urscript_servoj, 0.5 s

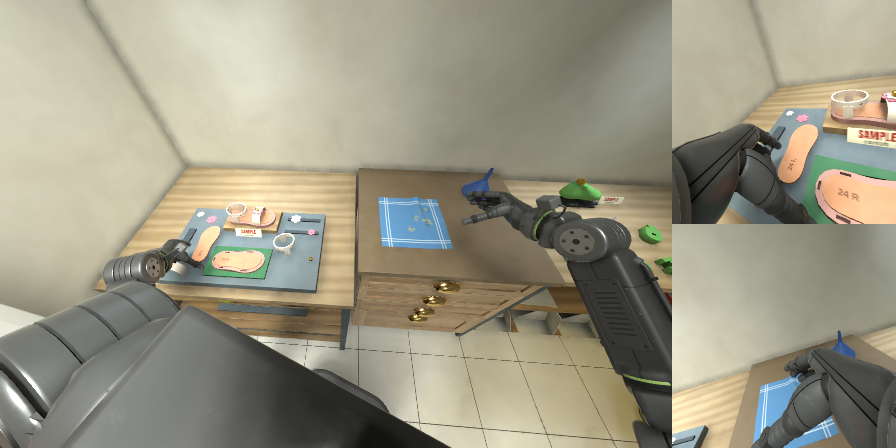R joints 36 39 -31 103 65 -51 58, 579 -105 281, 3 84 -55, 100 -6 -5, 81, tips 13 -10 103, 18 89 104, 3 90 105, -11 90 102, -24 88 86. L joints -32 12 55 118 33 -61 35, 263 551 100, 38 -14 -92, -41 -91 -3, 61, tips 13 11 103, 13 -89 104, 5 -36 63, -8 -34 56, -17 -33 50. Torso joints 801. Base. Camera 121 32 665, 57 26 -78, 41 -91 0
servoj([0.6315, 0.6834, -0.5335, 1.8019, 1.1401, -0.8947, 1.0154]) # right
rq_move(0) # right
set_thumb([0.013, -0.010, 0.103]) # right
set_index([0.018, 0.089, 0.104]) # right
set_middle([0.003, 0.090, 0.105]) # right
set_ring([-0.011, 0.090, 0.102]) # right
set_little([-0.024, 0.088, 0.086]) # right
servoj([-0.5507, 0.2172, 0.9546, 2.0673, 0.5747, -1.0588, 0.6187]) # left
rq_move(63) # left
set_thumb([0.013, 0.011, 0.103]) # left
set_index([0.013, -0.089, 0.104]) # left
set_middle([0.005, -0.036, 0.063]) # left
set_ring([-0.008, -0.034, 0.056]) # left
set_little([-0.017, -0.033, 0.050]) # left
set_torso([0.801])
set_base([0.000, 0.000, 0.0000])

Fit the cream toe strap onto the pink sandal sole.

servoj([0.6311, 0.6828, -0.5340, 1.8005, 1.1400, -0.8938, 1.0142]) # right
servoj([-0.5100, 0.2049, 1.0150, 2.0179, 0.3113, -1.1026, 0.9793]) # left
rq_move(62) # left
set_ring([-0.008, -0.033, 0.055]) # left
set_little([-0.017, -0.033, 0.049]) # left
set_base([0.000, 0.000, -0.0003])
